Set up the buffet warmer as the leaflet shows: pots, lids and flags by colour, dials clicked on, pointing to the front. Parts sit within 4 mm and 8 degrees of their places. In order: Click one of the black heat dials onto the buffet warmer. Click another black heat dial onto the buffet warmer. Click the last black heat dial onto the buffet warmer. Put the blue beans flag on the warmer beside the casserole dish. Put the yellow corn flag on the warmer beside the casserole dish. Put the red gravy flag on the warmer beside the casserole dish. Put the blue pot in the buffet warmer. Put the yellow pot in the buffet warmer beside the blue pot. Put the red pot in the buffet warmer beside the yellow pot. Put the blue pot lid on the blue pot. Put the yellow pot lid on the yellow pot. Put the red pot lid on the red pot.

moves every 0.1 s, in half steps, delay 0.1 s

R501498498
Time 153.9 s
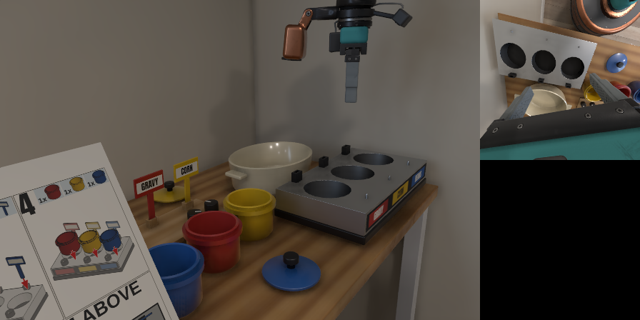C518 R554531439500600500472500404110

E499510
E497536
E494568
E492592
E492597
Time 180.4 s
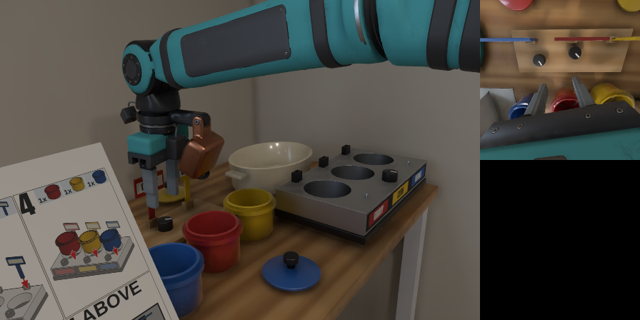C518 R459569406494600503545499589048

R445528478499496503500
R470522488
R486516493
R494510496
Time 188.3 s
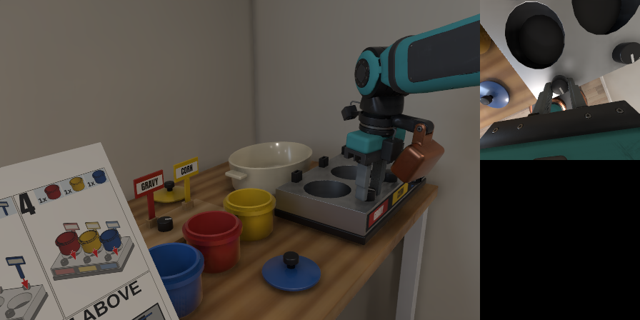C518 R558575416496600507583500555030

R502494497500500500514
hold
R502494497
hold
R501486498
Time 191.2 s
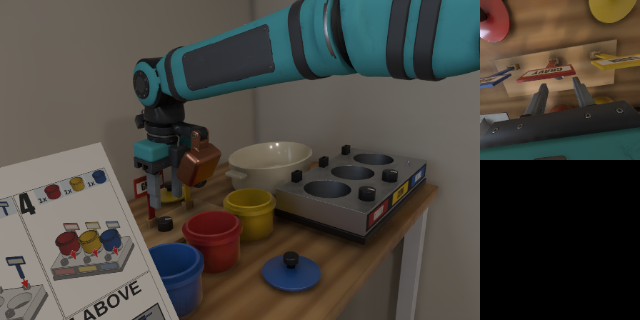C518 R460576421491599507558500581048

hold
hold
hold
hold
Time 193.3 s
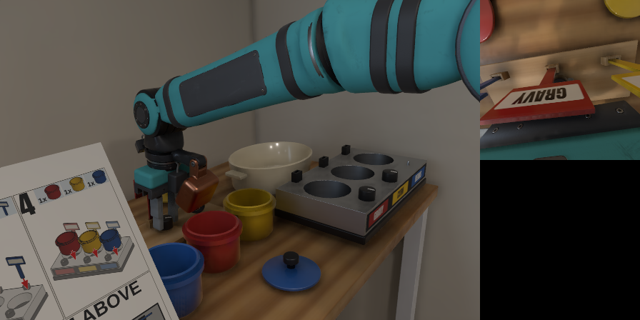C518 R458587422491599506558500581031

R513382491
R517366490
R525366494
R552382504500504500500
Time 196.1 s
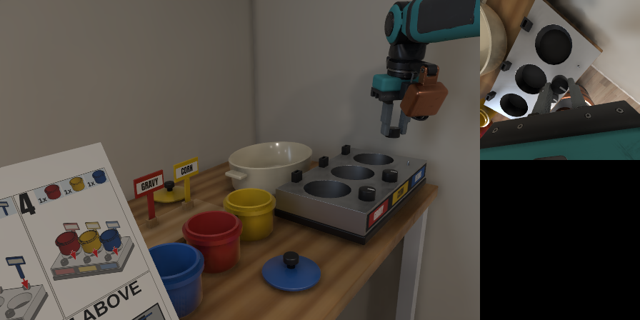C518 R587556457497599511599501513031

R561574515500508498500
R529562507
R512544501
R504526498
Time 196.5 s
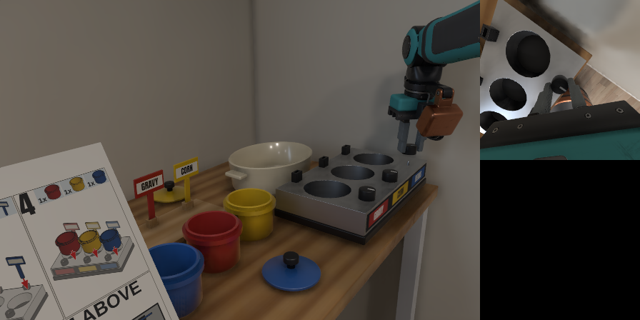C518 R596568460499599511600500509031

R502514498
R502506498
hold
hold
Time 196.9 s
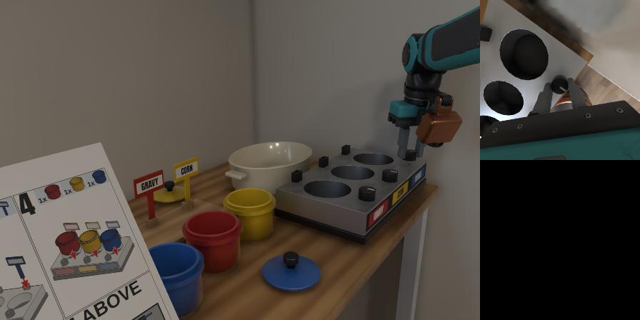C518 R597571460499599511600500509031

hold
R500498498500498500500
R500502498500492500500
R500504498502490500500
R502508498
R502508498
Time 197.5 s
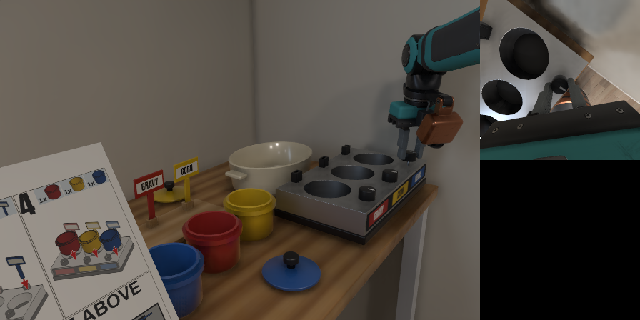C518 R596571460498599511599500512031

R502510498
R500512498
R501512496
R501510496
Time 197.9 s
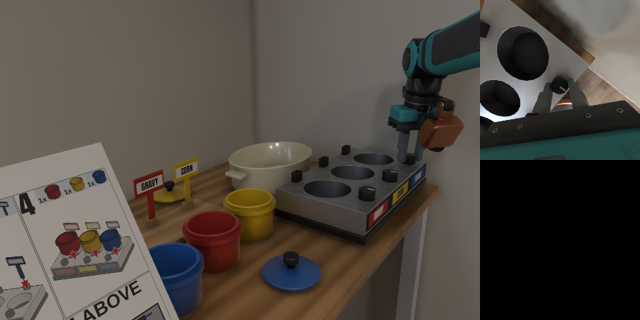C518 R597573461498599512599500513031

R503510496
R502514498
R502518498
R502520498
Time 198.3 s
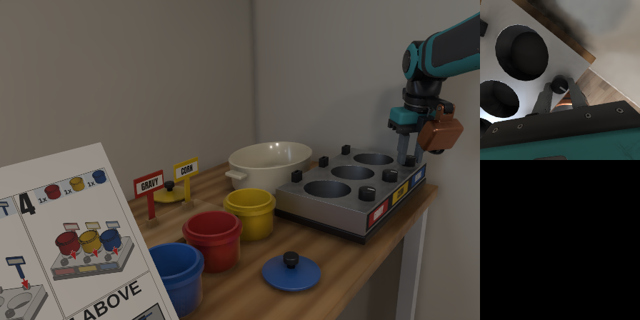C518 R596574460498599512599500513031

R501496496
hold
hold
hold
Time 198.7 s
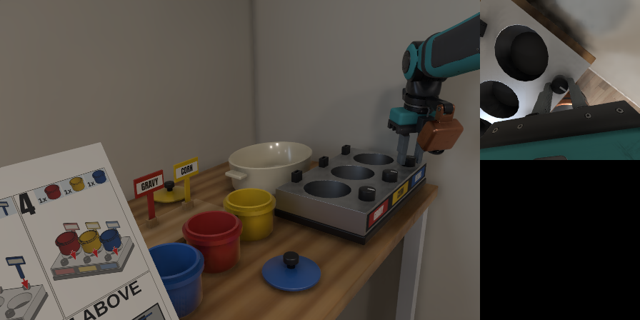C518 R597574460498599512599500513031

hold
hold
R503494494
R503492494
hold
hold
R501496496500500500500
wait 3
R503496496500500500513
hold
hold
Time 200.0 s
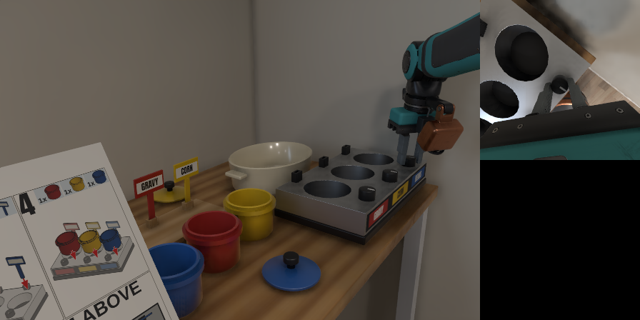C518 R597574460498599512599500513037

hold
R500488498
R500466498
R489444492
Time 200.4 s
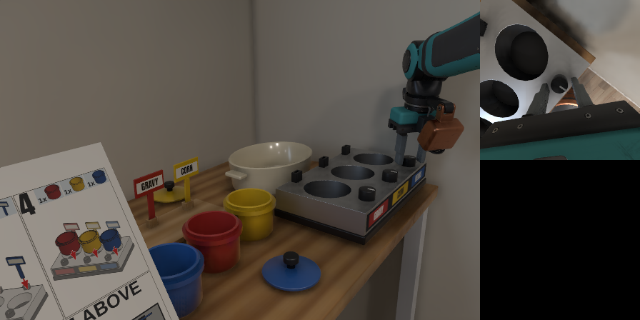C518 R597574460498599512599500513044

R464432485498496500500
R433434475498492500500
R402444466498482500500
R385456458498472500500
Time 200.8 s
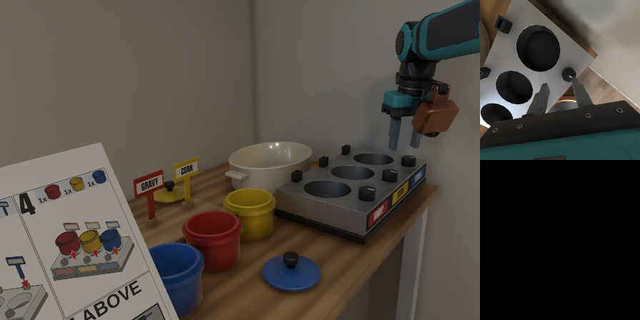C518 R590563458498599511599500516044

R374466455498460502500
R369472453498450502500
R366476454498442501500
R366480453498436499500
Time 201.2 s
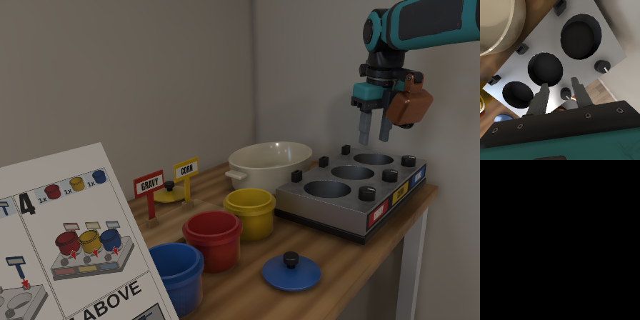C518 R569558451496599509593500538044

R366482451498434499500
R367484451497432501500
R366486451496432499500
R365488451496430499500
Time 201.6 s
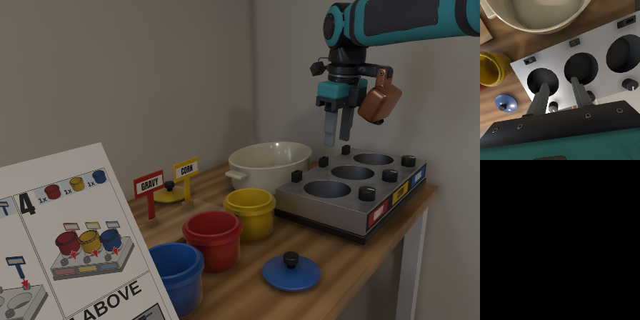C518 R546555443495600506572500569044

R364490452497430500500
R365490452497432500500
R366490454499432498500
R365492453499432498500
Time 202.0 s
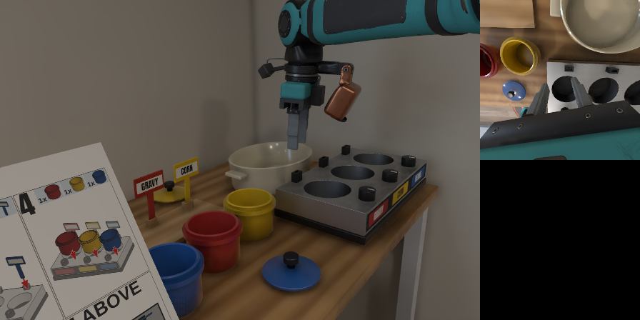C518 R524554436494600502540500592044

R366494452499432498500
R367494451499432498500
R367496453500432498500
R365496453500430498500
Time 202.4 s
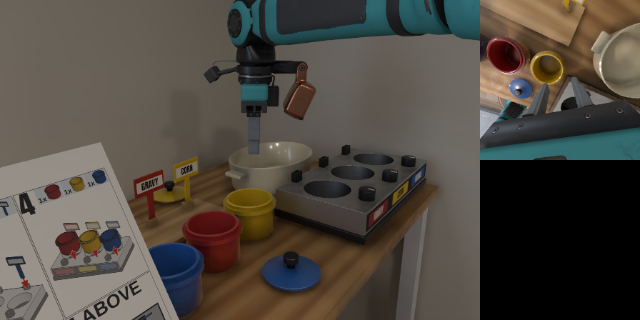C518 R501553428496600500502500600044

R365496454500430500500
R365496452500430500500
R367498454500432500500
R366498454501434498500
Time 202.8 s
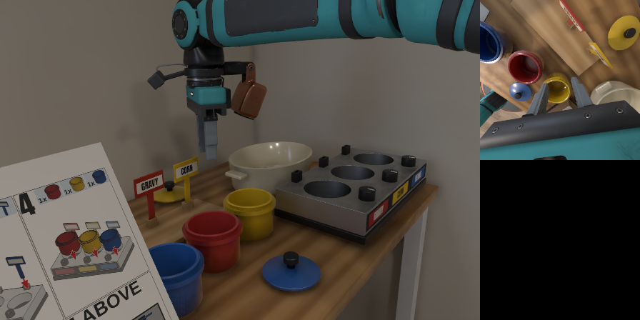C518 R479552421498600499463500593044

R365500453501438498500
R365500454501444498500
R367502453500454500500
R372502456502464501500
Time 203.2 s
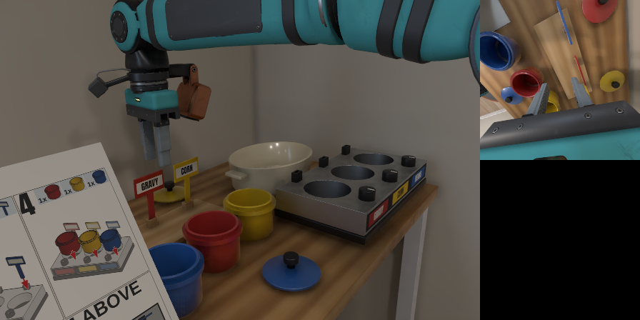C518 R456553414500600499433501574044

R387504462501476501500
R410504469
R440504478
R463502484498498501500
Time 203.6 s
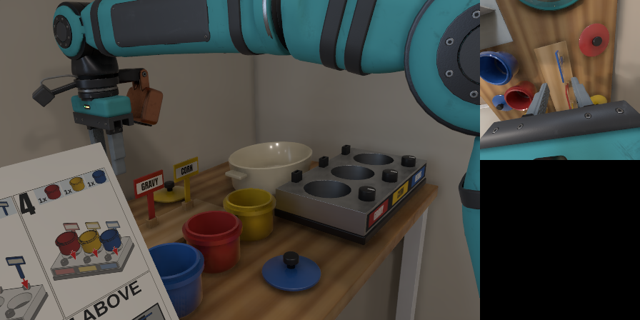C518 R438554408501600500424500565044

R481502490
R488502495
R495500497
R497496497501500502500
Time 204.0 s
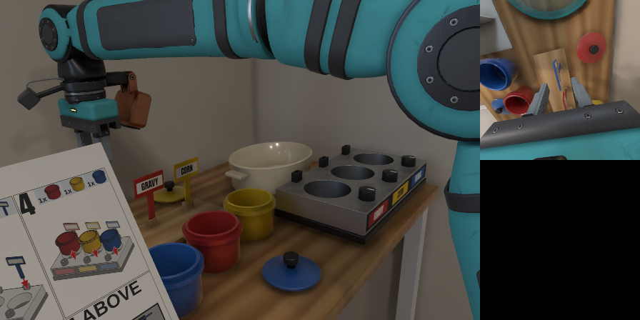C518 R434554406500600499423501564044

R500496497
hold
hold
R503514497500500500484
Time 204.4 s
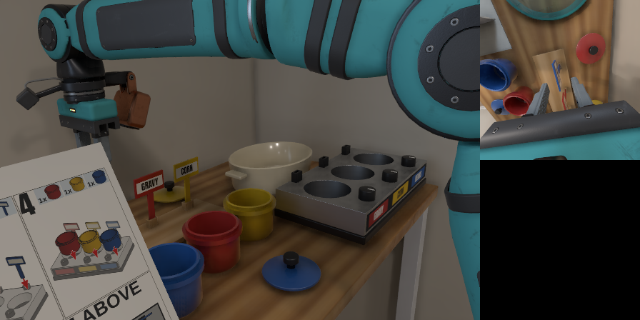C518 R434554406500600500423500564044

R503532497
R503550497
R503558497
R502554496
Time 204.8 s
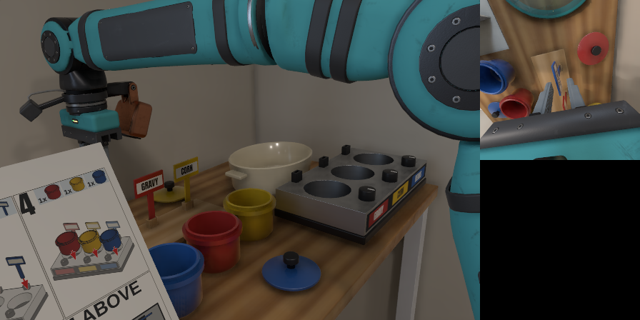C518 R434560406500600499423500564028

R502546496502500499500
R502532496
R502520499
R502510499
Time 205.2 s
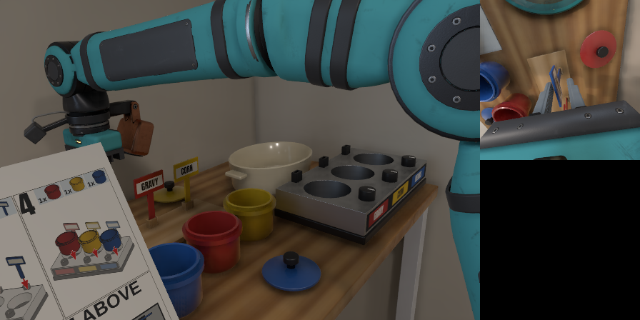C518 R434568406500600500423500564028

R502502499500500500472
hold
hold
hold
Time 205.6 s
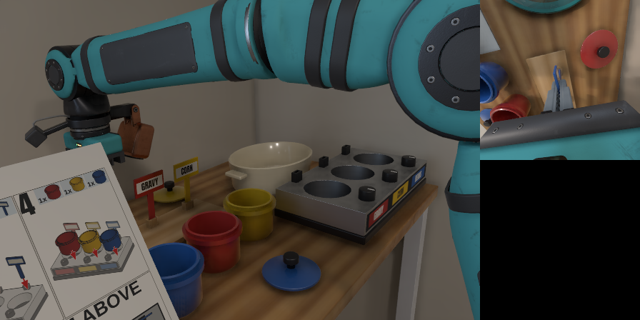C518 R434569406500600500423500564003

R500494497
R500478497
R502458496
R503430497500498500500
R506408501500494500500
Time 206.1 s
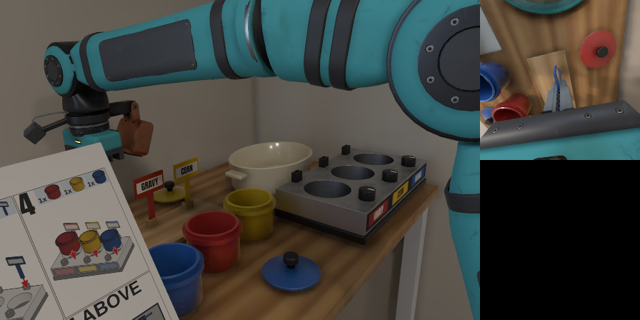C518 R434567406501600500423501564003

R516388507500486500500
R531376516500476500500
R556378530500460500500
R578390542500448500500
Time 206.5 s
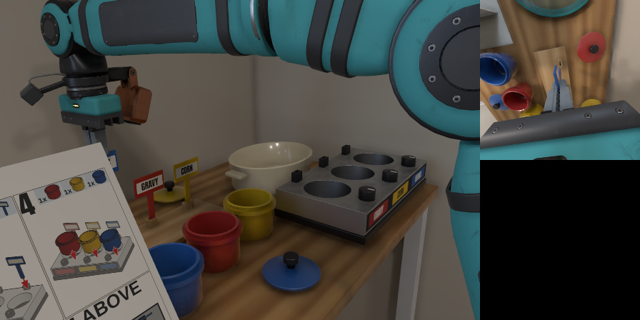C518 R436550408500600500419500559003

R595410555500434500500
R607426561500426500500
R614440565500420500500
R619450567501416498500
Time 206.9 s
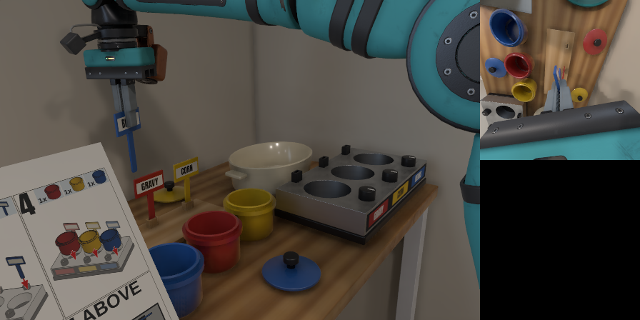C518 R450534416500600500404500528003

R621458569502414498500
R621466571502414498500
R623472570500414498500
R624476571500414498500
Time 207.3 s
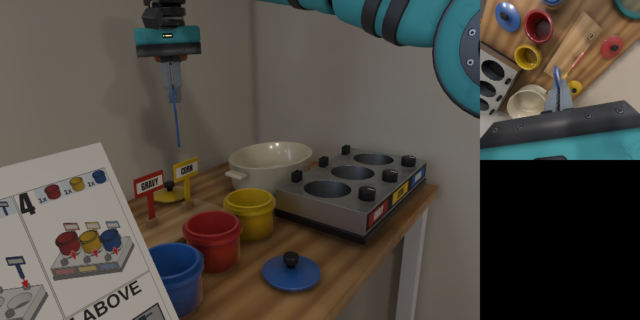C518 R470527428501600500402501479003

R626478571501414498500
R626482571503414499500
R626486571503414499500
R625490572501414498500
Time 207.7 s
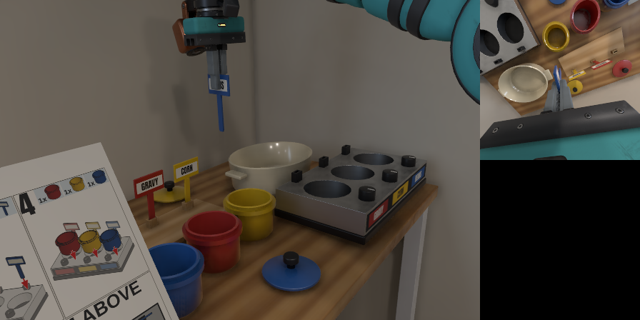C518 R491523440501600500424501435003

R626494572501414499500
R625496573502414499500
R625498572502414499500
R625500570502414499500
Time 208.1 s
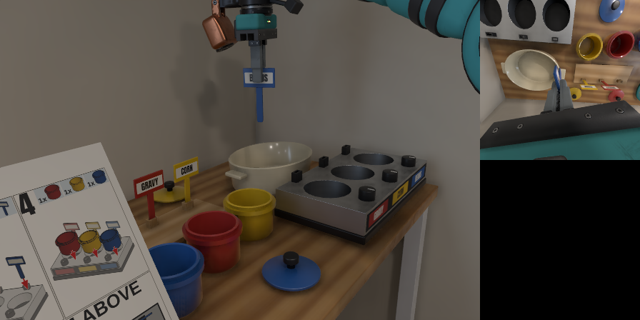C518 R511523453500600501464501407003

R624504570501414498500
R625508572502414498500
R623512571502414498500
R624518571500416500500
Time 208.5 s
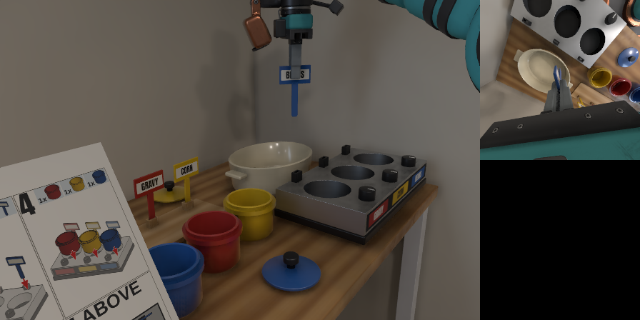C518 R532523465500600502513502401003

R622524570500422500500
R621534570500428500500
R614552566501440498500
R605566559503452499500
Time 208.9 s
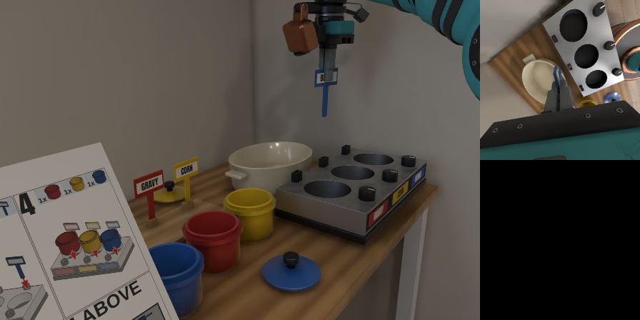C518 R552527477498600502556502417003

R578580543501468498500
R550582528501480499500
R522568512
R510548502
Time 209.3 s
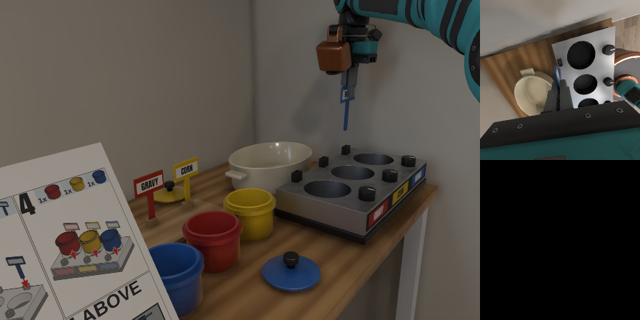C518 R566540486498600502573503432003

R506526497
R503514497
hold
hold
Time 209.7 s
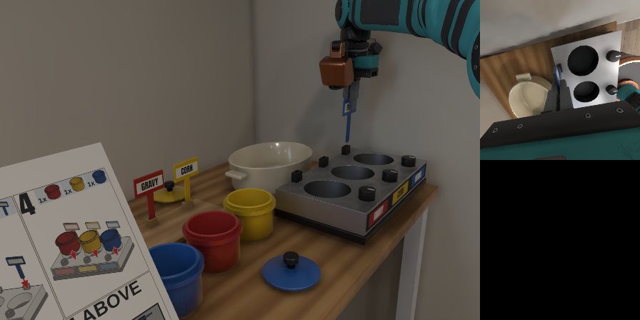C518 R568547487498600502575503433003

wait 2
R500498497
R500502497501498501500
R499506499
R500508497
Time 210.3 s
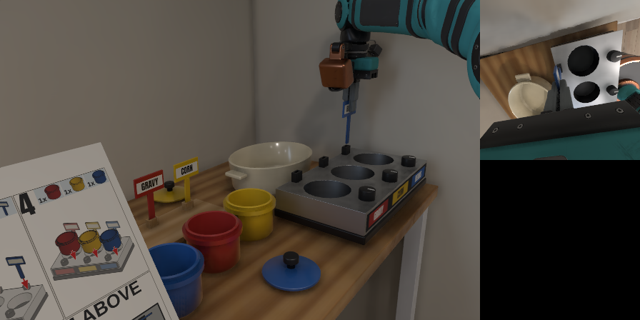C518 R567548487498600502575503434003

R502510499
R502510499
R503510497
R502510496
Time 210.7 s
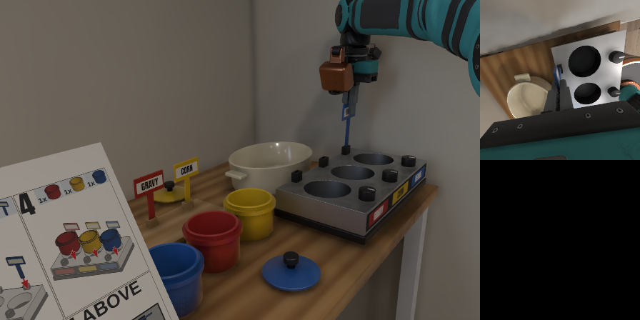C518 R567550487498600502575503434003

R502510496
R502508496
R502508496
R503508497
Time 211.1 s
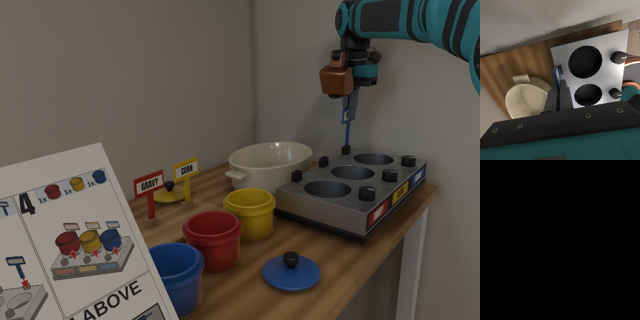C518 R567552487498600502575503434003

R503510497
R503510497
R502508496
R502504496
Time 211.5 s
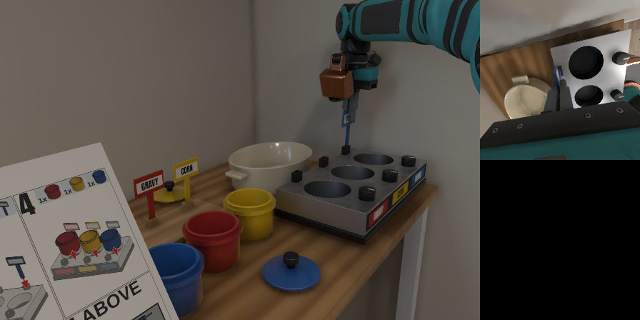C518 R567554487497600503575504434003

hold
hold
hold
R503498497499500498527
hold
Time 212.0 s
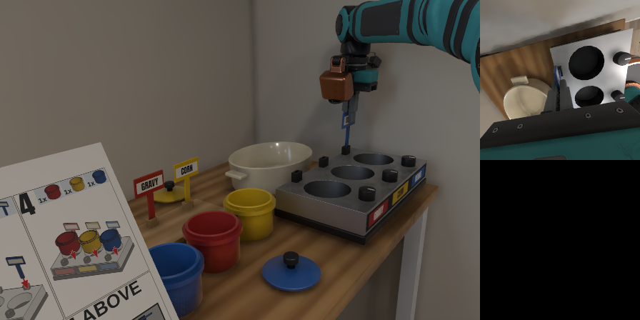C518 R567554487497600503575504434003

hold
hold
R500484497
R500462497
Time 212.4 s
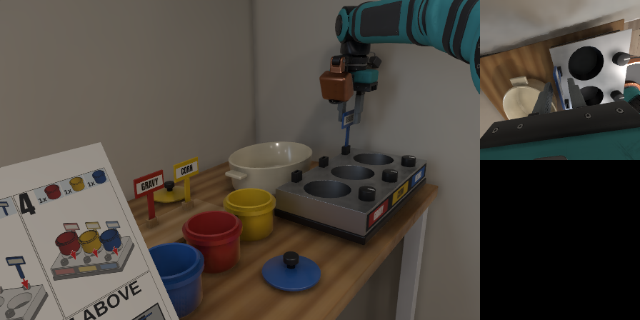C518 R568555487498600502575503434030

R495442494
R486434491
R462438481500500500514
R428448467
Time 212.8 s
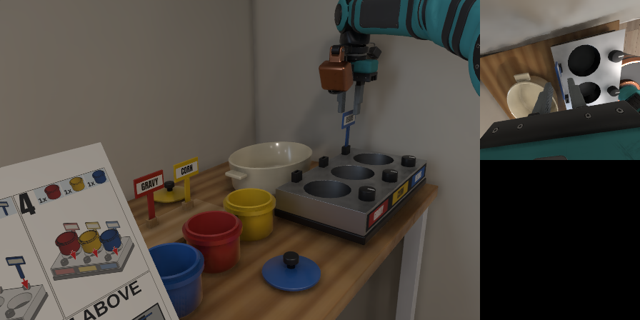C518 R567547486498600502575503434030

R399458455
R383468449
R379478447500498500500
R376484447
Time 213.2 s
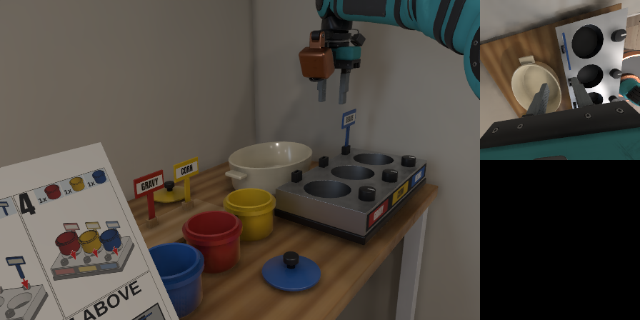C518 R552540480498600502575503434044

R375488445
R375492444
R375496444497498500500
R375498444
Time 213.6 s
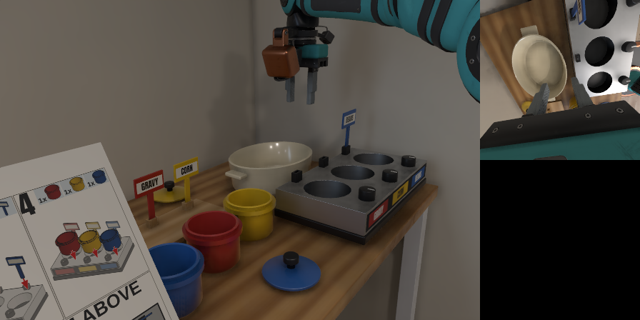C518 R531538472499600502576502435044

R374502445
R374504445
R374508445
R374512445
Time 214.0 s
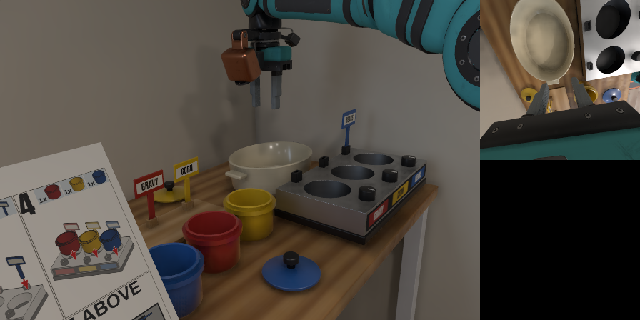C518 R510539463500600501576501435044

R377516445500498500500
R377522445
R378528446497498500500
R381538449
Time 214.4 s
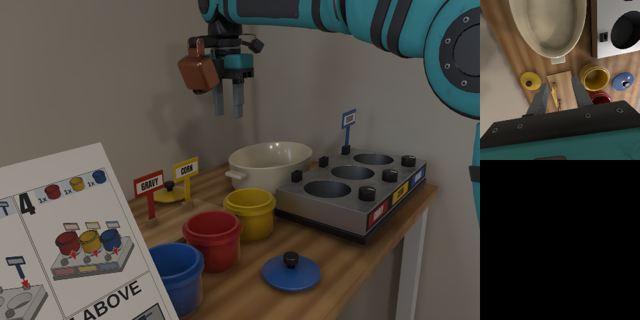C518 R489542454500600501576501435044

R393546454
R415550461
R443546472
R469536484
